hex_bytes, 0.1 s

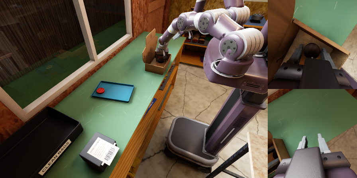R 370 505 1225, -41 77 49, 76 0 65, 39. L 216 623 1040, 4 94 33, 99 0 -11, 64. Base. Camera 648, -3 68 73, 100 4 0

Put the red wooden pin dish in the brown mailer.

800800800800800800962832807786800800800516800800800
